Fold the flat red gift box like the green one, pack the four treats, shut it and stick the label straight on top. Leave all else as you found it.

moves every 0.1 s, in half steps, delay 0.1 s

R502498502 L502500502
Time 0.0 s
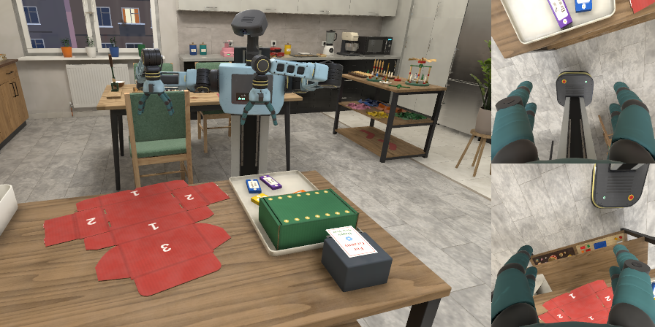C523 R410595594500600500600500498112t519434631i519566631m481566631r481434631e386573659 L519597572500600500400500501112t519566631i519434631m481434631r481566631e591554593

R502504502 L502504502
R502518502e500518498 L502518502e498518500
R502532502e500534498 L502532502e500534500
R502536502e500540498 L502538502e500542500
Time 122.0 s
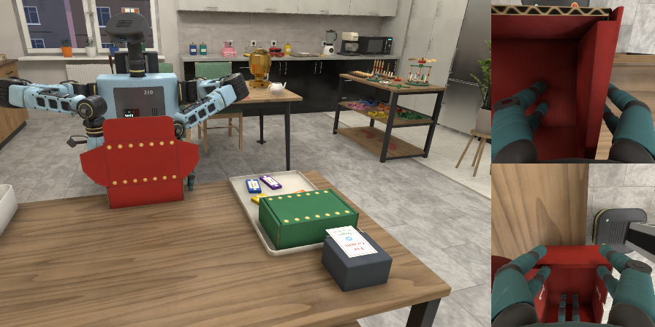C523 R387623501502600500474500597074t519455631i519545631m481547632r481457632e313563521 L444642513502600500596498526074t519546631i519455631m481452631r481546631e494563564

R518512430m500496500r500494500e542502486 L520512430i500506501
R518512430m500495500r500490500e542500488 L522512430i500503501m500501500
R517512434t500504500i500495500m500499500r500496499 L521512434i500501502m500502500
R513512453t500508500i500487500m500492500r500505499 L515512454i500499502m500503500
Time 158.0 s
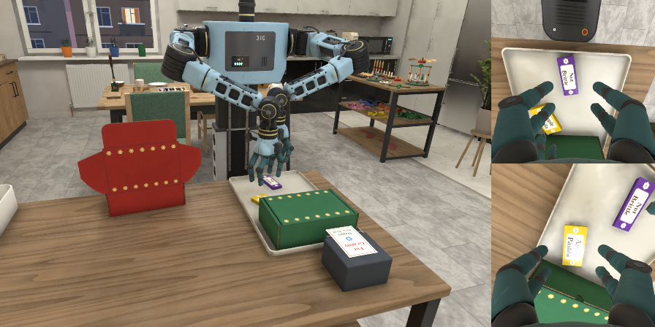C523 R521620490499600501572500570070t519456631i519543631m481543631r481457631e454535509 L531620528500600500594500535055t519536631i519464631m481464631r481536631e597532546

hold
hold
hold
R500500502
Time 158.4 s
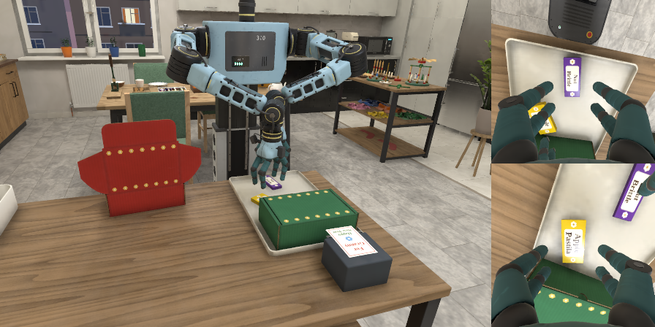C523 R523621489499600500575500566070t519456631i519543631m481543631r481457631e456536509 L529621528500600500590500544055t519536631i519464631m481464631r481536631e596534546

hold
R500516502 L500514502
R500542502500502500500 L500542502
R499560504500504500500 L499562504
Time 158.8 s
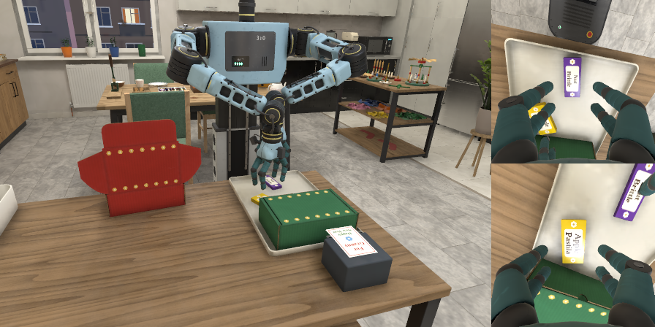C523 R523623489499600500575500566070t519456631i519543631m481543631r481457631e456536509 L529623528500600500590500544055t519536631i519464631m481464631r481536631e596534546

R502562502 L499564504e480532497
R500556502 L500556502
R499552504498502500500 L498550502
R499550504 L499550504
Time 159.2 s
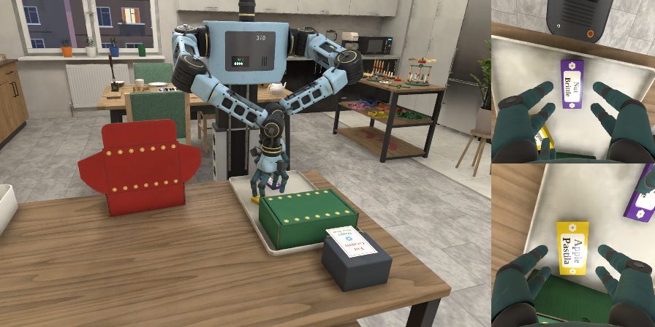C523 R524634489499600501577500564070t519456631i519543631m481543631r481457631e459543511 L529634528500600501590500544055t519536631i519464631m481464631r481536631e593539546

R500548502 L499550504
R500540502 L500540502
L500524502
hold
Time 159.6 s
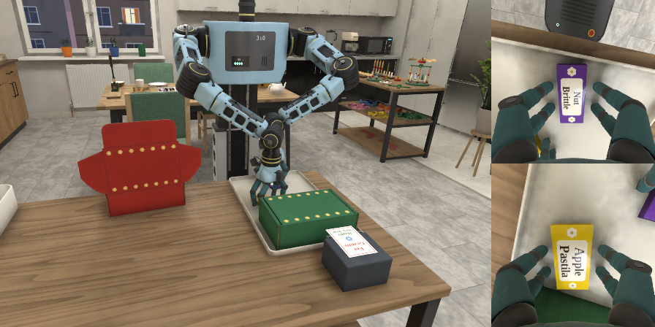C523 R524642489499600500577501564070t519456631i519543631m481543631r481457631e462548513 L529642528500600500590500544055t519536631i519464631m481464631r481536631e590545546

hold
hold
R500502502500500500500t500505500i500495500m500494500r500505500 Lt500495500i500505500m500505500r500495500
hold
Rt500505500i500494500
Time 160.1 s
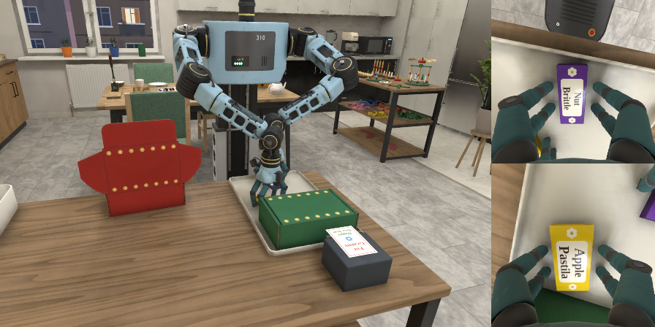C523 R524642489500600500577500564068t519459631i519542631m481543631r481458631e462549514 L529642528500600500590500544054t519535631i519464631m481465631r481536631e590545546

Rt500505500m500494500r500505500 Lt500495500i500505500m500505500
Rt500505500i500494500r500505500 Li500505500r500495500
Rt500505500m500494500r500505500 Lt500495500i500500501m500500501r500500501
Rt500505500i500495500r500505500 Li500499500
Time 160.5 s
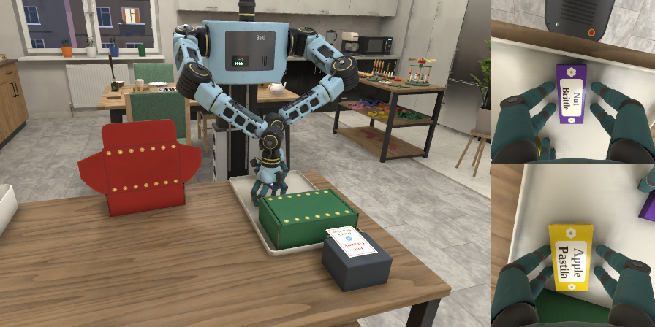C523 R524642489500600500577500564060t519464631i519540631m481539631r481461631e462549514 L529642528500600500590500543049t519533631i519467631m481466631r481534631e590545546

Rt500505500i500495500m500495500r500505500 Lt500495500i500499500
Rt500505500i500499500m500495500r500505500 Lt500495500m500499500
Rt500505500m500500501r500505500
Rt500505500r500505500 Lt500495500
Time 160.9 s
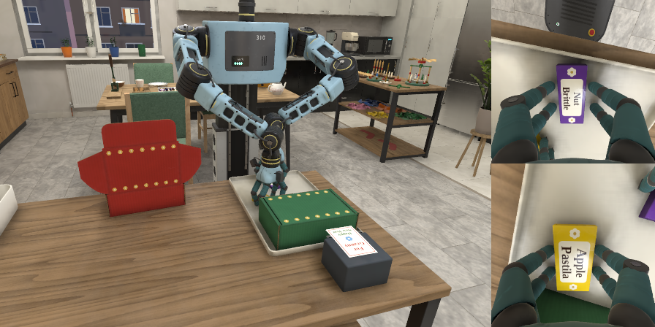C523 R524642489500600500577500564054t519467631i519538631m481537631r481465631e462549514 L529642528500600500590500543046t519528631i519466631m481466631r481534631e590545546

Rt500502500r500505500 L500504500500500500500r500501500
Rt500499500r500505500
Rt500502500i500497500m500498500r500502500 Lt500495500
Rt500505499i500492500m500492499r500507499 Lt500499500i500502500m500502500r500498500
Rt500509498i500486499m500487498r500513497 Lt500496499i500507499m500507499r500492499
Rt500510498i500485498m500485498r500515497 Lt500492498i500512498m500513498r500487498
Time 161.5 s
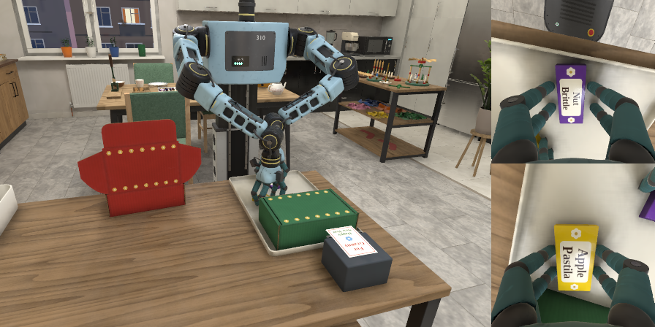C523 R524642489500600500577500564051t519470631i519537631m481536631r481469631e462549514 L529642528500600500590500543044t519528631i519467631m481466631r481533631e590545546

Lt500490497i500514497m500515497r500486497
R498476502 L500480502t500490498i500512498m500514498r500488498
R498432502e485456480 L498434502t500490498i500511498
R493390505500496500500e466428471 L504392503500508500500
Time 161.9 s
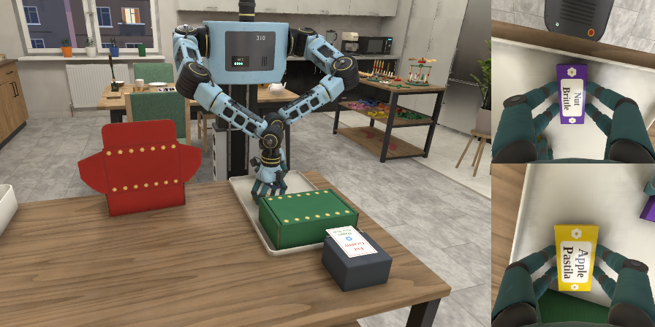C523 R524640489500600500577500564050t519471631i519537631m481536631r481470631e462548513 L529641528500600500590500543035t519524630i519472630m481473630r481525630e590545546

R482370516500486500500 L513372506500522500500i500512498
R466380526500474500500 L525380510500542500500e541416508
R455402534502462502500 L533402511500558500500e544428516
R448428539502456502500 L539426509500570498500e540440520
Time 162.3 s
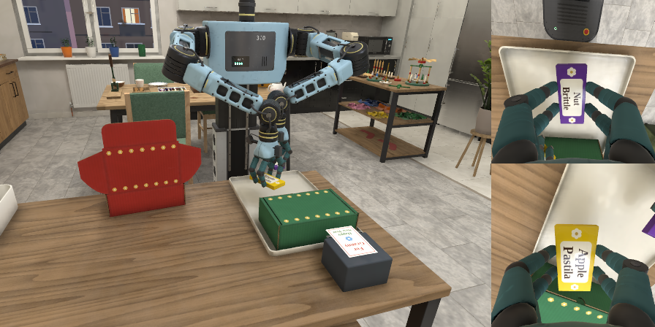C523 R520620491500600499570500571049t519471631i519537631m481536631r481470631e453535509 L532620528500600499596501528035t519523630i519472631m481473631r481524630e597533547

R444444541502452502500 L543446510500574498500e541454524
R444454543502452500500 L545454510500576498500
R444458543502452500500 L545458512500576498500
R444460543502450502500 L545460512502576498500
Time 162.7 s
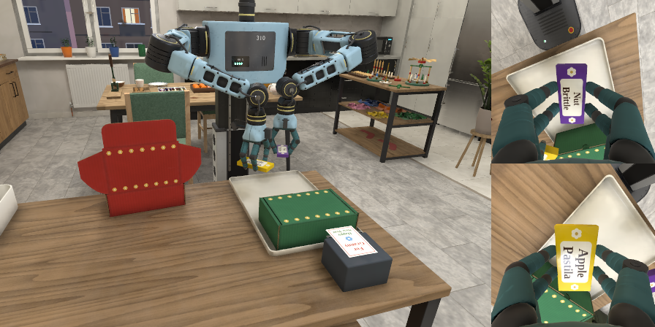C523 R510609499500600499544500590049t519471631i519537631m481536631r481470631e438526508 L541609530500600499597500478035t519524630i519472631m481473631r481524630e607522552

R444462543502450502500 L545464512502576498500
R444466543502450502500 L545468512500576500500
R444468543502452500500 L545468510500576500500e535472539
R444468543502452500500 L543468510500576500500e531470539
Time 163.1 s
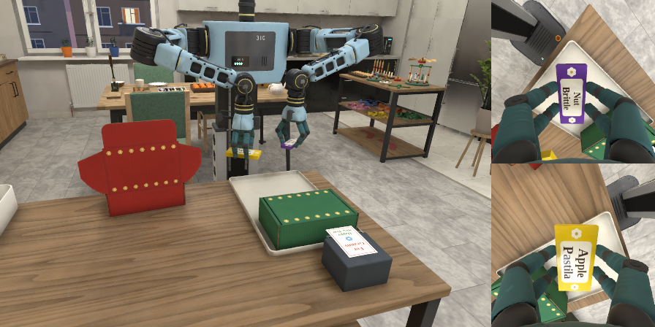C523 R501603505500600499519501598049t519471631i519537631m481536631r481470631e430523510 L548604532499600499580500441035t519524630i519472631m481473631r481524630e612518557

R444468543502452502500 L543468512500576498500
R444468543502450502500 L543470512500576498500
R444468543500450502500 L545470512500576498500
R455474534500460500500 L535474509500562500500
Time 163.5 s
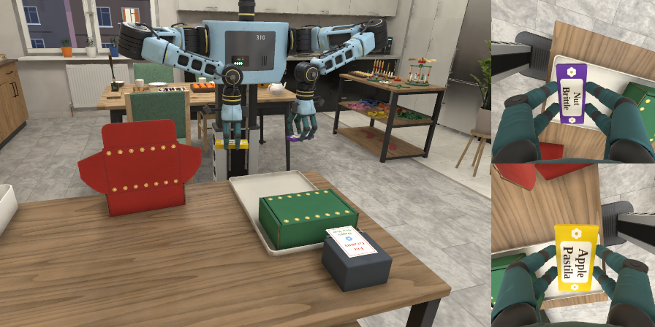C523 R491598512500600500489500599049t519471631i519537631m481536631r481470631e420520514 L556598533500600500545500411035t519523630i519472631m481473631r481524630e618514565

R473484522 L521484507500536500500
R488492511502490500500
hold
L500500500500500498500
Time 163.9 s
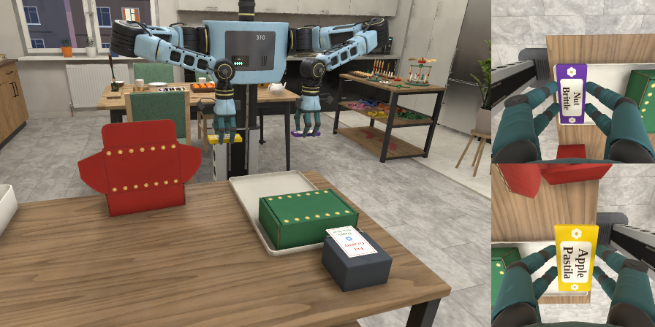C523 R486595516500600500475501597049t519471631i519537631m481536631r481470631e413519517 L559595534499600500525500403035t519523630i519472631m481473631r481524630e621513571

hold
hold
B500498500
B498493501
